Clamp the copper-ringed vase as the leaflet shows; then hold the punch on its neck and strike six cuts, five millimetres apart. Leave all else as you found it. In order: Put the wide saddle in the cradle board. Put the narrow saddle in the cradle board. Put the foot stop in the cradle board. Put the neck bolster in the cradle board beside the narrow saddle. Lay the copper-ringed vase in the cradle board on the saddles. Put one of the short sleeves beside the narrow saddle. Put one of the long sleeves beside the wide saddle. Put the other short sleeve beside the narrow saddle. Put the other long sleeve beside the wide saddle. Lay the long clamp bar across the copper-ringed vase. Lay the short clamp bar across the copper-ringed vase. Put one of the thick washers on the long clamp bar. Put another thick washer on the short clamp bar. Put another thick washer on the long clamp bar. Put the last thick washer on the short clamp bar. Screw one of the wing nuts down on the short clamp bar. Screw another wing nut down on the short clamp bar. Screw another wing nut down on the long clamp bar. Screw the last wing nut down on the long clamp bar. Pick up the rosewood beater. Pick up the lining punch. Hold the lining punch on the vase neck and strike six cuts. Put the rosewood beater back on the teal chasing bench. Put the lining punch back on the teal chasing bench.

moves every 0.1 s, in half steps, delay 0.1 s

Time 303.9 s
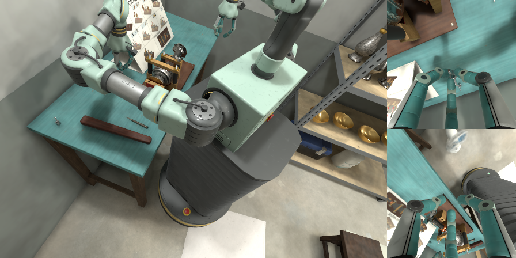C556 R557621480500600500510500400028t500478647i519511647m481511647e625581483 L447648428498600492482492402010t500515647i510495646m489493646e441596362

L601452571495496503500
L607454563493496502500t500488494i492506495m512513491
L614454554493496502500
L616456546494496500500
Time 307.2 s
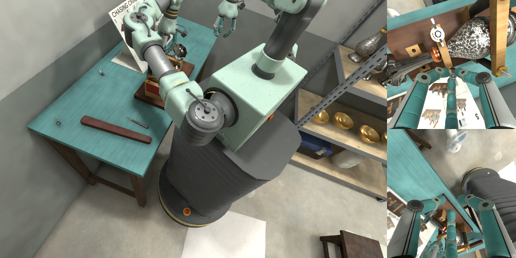C556 R557621479500600500510500400028t500478647i519511647m481511647e624580484 L490639452492598481489480403011t500515647i510496646m489494646e472587396

L499500489513596489500t500484492e463508475
L496498491514620487500m515515489e460506472
L496498491510634486500e462502471
L494498492508640486500
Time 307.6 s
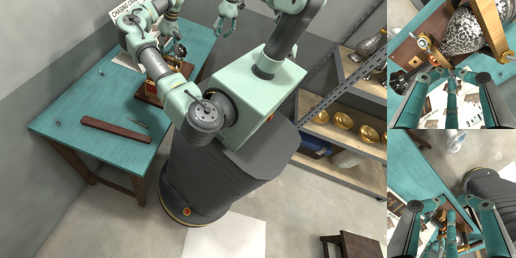C556 R557621479500600500510500400028t500478647i519511647m481511647e624581484 L490640452491599491447488416010t500515647i510495646m488495646e467588392

L493498494505642483500
L493498494500642484500
L493498496499644489500
R499498498 L494498498500644494500
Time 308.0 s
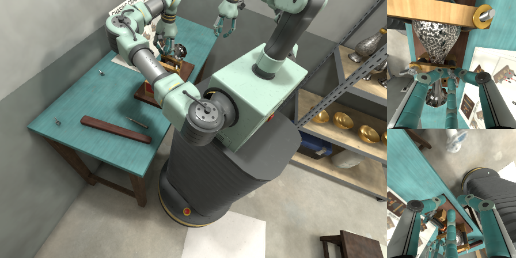C556 R557621479500600500510500400028t500478647i519511647m481511647e624580484 L490639451497600500402497482010t500515647i510495646m488494646e461587388

L496500499501644498500
L498500499500642500500i492509494m515516488
L498500499500642500500e507484504
L498500499500642500500
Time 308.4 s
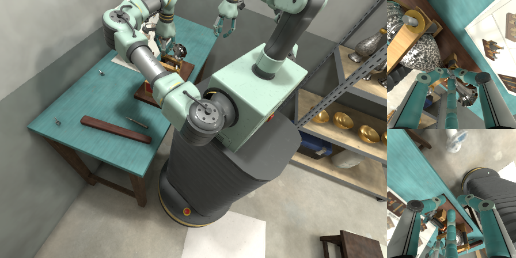C556 R557621479500600500510500400028t500478647i519511647m481511647e624580484 L490639451500600500420500560010t500515646i510495646m488494646e460583386

L500500500500644500500
L500500500502644501500
L502498501502644501500
L502500499500642500500
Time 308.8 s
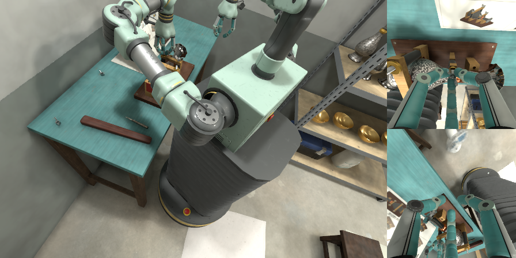C556 R557621479500600500510500400028t500478647i519511647m481511647e624580484 L489640451500600500489500599010t500515646i510495646m488494646e461579386

L502500499500642500500
L504500499500644500500
L505500497500644500500
L505500497500644500500
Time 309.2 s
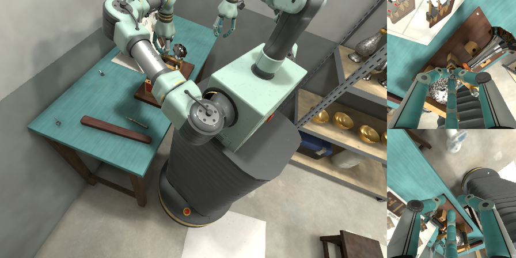C556 R557621479500600500510500400028t500478647i519511647m481511647e624580484 L489640451500600500565500576010t500515647i510495646m488494646e462576386

L505500497500644500500e507494504
L505500495500644500500
L505500495500644500500
L504500493500644500500
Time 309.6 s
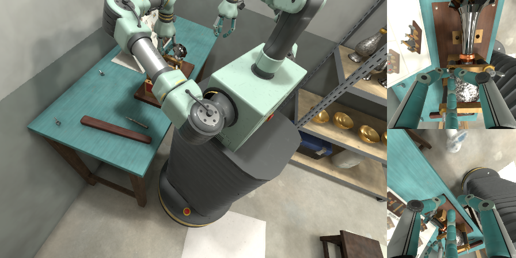C556 R557621479500600500510500400028t500478647i519511647m481511647e624580484 L489640451500600500600500503010t500515647i510495646m489494646e462573386

L504500493499642502500
L504500493499636502500
L502500492498598501500
L502500492498554499500
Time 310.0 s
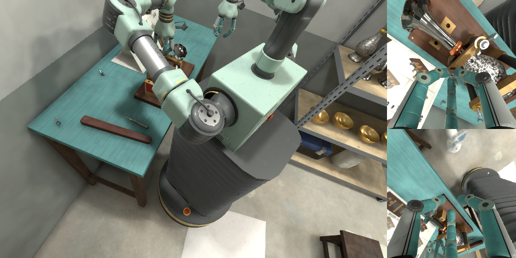C556 R557621480500600500510500400028t500478647i519511647m481511647e624580484 L489640452500600501571501429010t500514646i510494646m489494646e463571386

hold
hold
hold
L500494492t500488495i494507496m512511492
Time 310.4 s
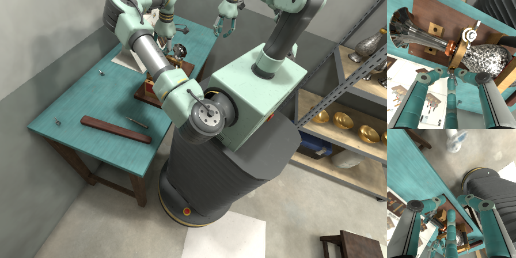C556 R557621479500600500510500400028t500478647i519511647m481511647e624580484 L489640452500600500552500415010t500514646i510494646m489494646e464571386

L500486492t500496499i498503499m504504498
L500468492t500501500i501500500m499500500
L502454494500498500500t500503500i501500500m498500500
L502456494500486500500t500504500i502500499m496500500
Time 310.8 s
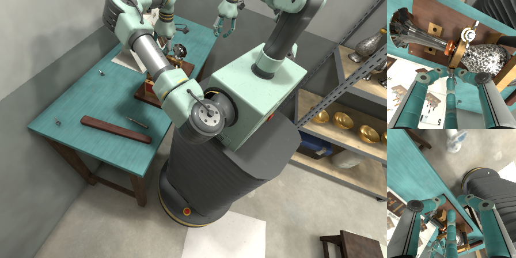C556 R557621480500600500510500400028t500478647i519511647m481511647e624580484 L489639451500600500552500415013t500515647i512493648m489492647e464570385

L504474495500468500500t500505500i503499499m495499500
L501490498500428500500t500505500i507496500m494498500e501510504
L500496500500390500500
L499498498500362500500i504497500
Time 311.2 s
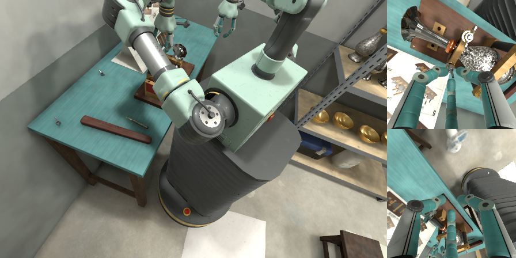C556 R557621479500600500510500400028t500478647i519511647m481511647e624580484 L489633451500600500565500424021t500520647i515492646m484491646e464567385

L499498498500352500500m498499500
L501498496500350500500
L501498496500350500500
L501498496502350501500
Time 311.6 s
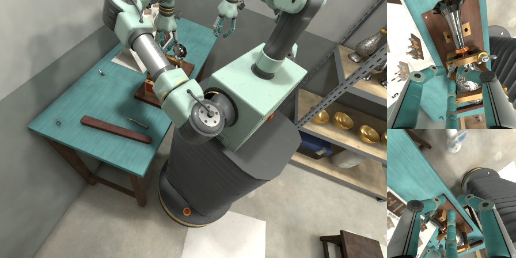C556 R557621479500600500510500400028t500478647i519511647m481511647e624580484 L489633451500600500600500496028t500522647i519489646m481489646e464569385

L501496496502348501500e496520505
L501496496500348500500
L499498496500348500500
L499498498500350500500
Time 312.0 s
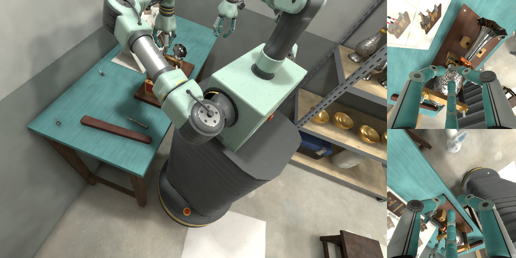C556 R557621479500600500510500400028t500478647i519511647m481511647e624580484 L490633451500600500567500575028t500522647i519489646m481489646e463571385

L499498496500350500500
L501498496500350500500
L501498496500348500500
L501498498500348500500e498526506
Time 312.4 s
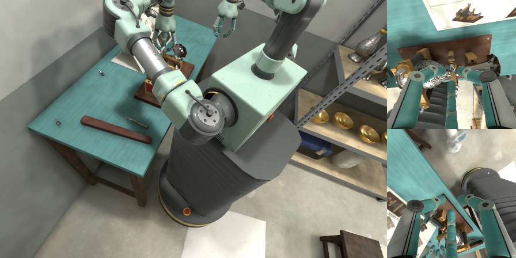C556 R557621479500600500510500400028t500478647i519511647m481511647e624580484 L489633451500600500485500599028t500522647i519489646m481489646e462574386

L501496498500348500500
L501498496500350500500
L501498496500350500500
L501498496500350500500
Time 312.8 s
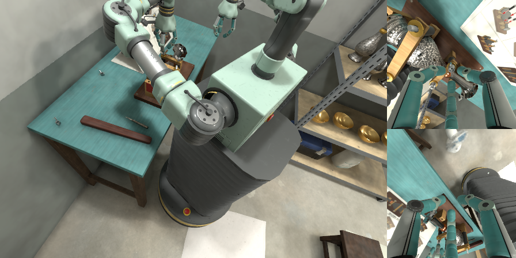C556 R557621479500600500510500400028t500478647i519511647m481511647e624580484 L489633451500600500414500552028t500522647i519489646m481489646e461578386

L501498496500350500500e500530506
L501498498500350500500
L501498496500350500500
L501498496500348500500
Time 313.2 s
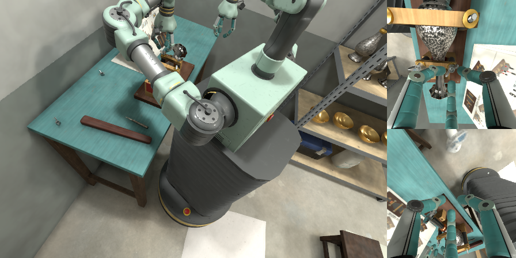C556 R557621479500600500510500400028t500478647i519511647m481511647e624580484 L489633451500600500405500468028t500522647i519489646m481489646e461582387

L499498496500356500500
L501498496500398500500
L499496496500446500500
L501498496500482500500
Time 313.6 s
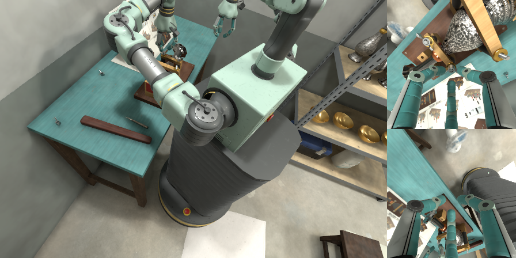C556 R557621479500600500510500400028t500478647i519511647m481511647e624580484 L489633451500600500459500409028t500522647i519489646m481489646e461586387

hold
L501498498
hold
hold
L499508498500526500500
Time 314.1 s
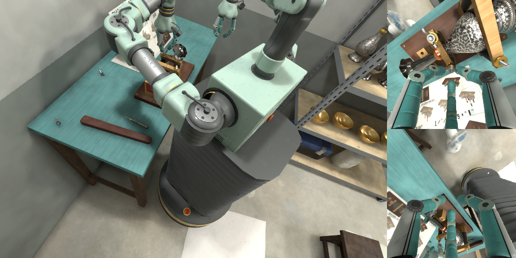C556 R557621479500600500510500400028t500478647i519511647m481511647e624580484 L489633451500600500466500406028t500522647i519489646m481489646e461586388

L499522498500546500500
L499532498500546500500
L501534496t500495500i497502500m503502500e499528502
L501524496i496502500m504502500e499526502
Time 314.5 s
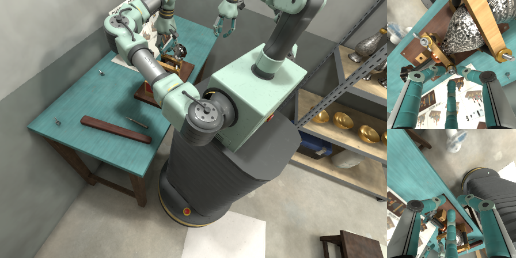C556 R557621479500600500510500400028t500478647i519511647m481511647e624580484 L489637451500600500449500414028t500522647i519489646m481489646e461587387

Lt500495500i496502500m504502500
L501500498502502501500t500494500i496502500m504502500
L501498498502506501500t500494500i496503500m504502500
L501498498500522500500t500493499i500500499m504502500
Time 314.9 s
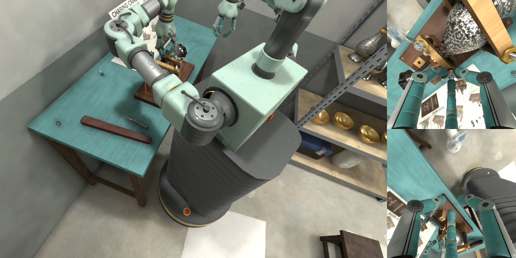C556 R557621479500600500510500400028t500478647i519511647m481511647e624580484 L489640451500600500446500416019t500517647i515491647m485491647e460590387

L499498498500546500500t500492499i501499500m504503500
L500498500500582500500t500492499m500500499
L500498500500614500500t500491498m500500499
L502498501500634500500t500493496i496502498m506504497
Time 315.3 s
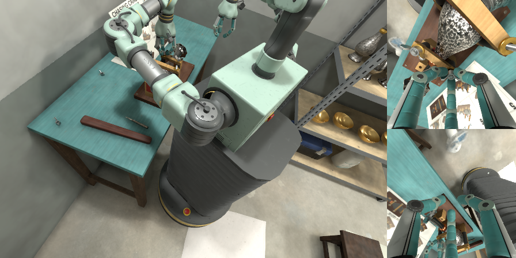C556 R557621479500600500510500400028t500478647i519511647m481511647e624580484 L489640451500600500429500430015t500513649i515491647m487492647e460589387

L502500499500644500500t500489494i489506495m513508494
L504498499500646500500t500484491i484509491m519511490
L505498497500646500500t500483491i484509491m519511489
L505498497501646498500i484507491e506482502
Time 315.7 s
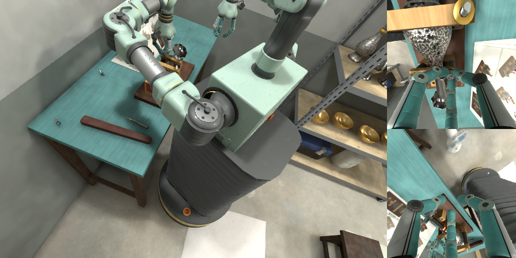C556 R557621479500600500510500400028t500478647i519511647m481511647e624580484 L489640451500600500400500501011t500511648i513493646m488493646e461584387

L504498495501646498500
L504498495501646498500
L504498495500644500500
L504498495500644500500
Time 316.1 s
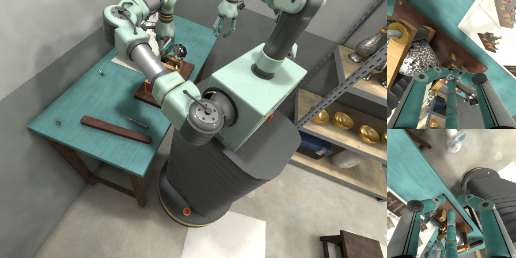C556 R557621479500600500510500400028t500478647i519511647m481511647e624580484 L489640452500600500434500575010t500511648i513493645m488493646e461580386

L502498494500644500500
L502498494500646500500e507488504
L500498494500646500500
L500498494499646502500
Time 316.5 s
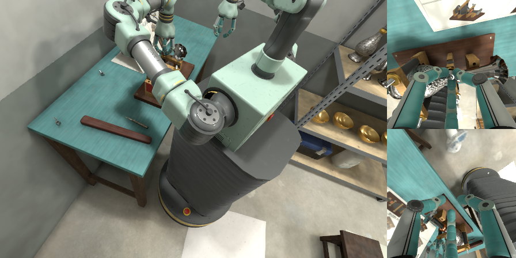C556 R557621479500600500510500400028t500478647i519511647m481511647e624580484 L489640452500600500511500599010t500511648i513493645m488493646e462577386

L500498494499644502500
L498498493499644502500
L497498495500644500500
L497498495500644500500
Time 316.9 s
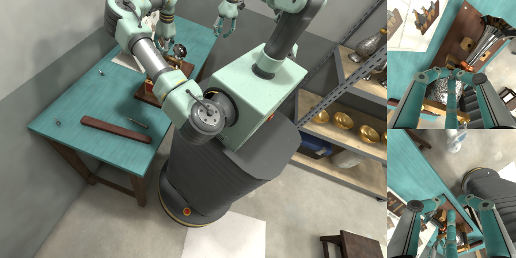C556 R557621479500600500510500400028t500478647i519511647m481511647e624580484 L490640452500600500581500558010t500511648i513493645m488494646e463574386

L495498495500644500500
L495498496500646500500
L495498496500646500500e505498504
L496498499500646500500
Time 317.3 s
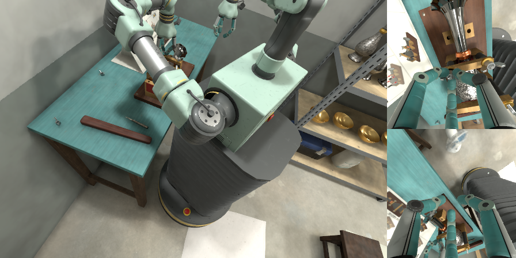C556 R557621479500600500510500400028t500478647i519511647m481511647e624580484 L490640451500600500598500479010t500511648i513493645m488494646e463572386

L496498499502636501500
L496498499502598501500i484506492
L498498499502554501500
hold
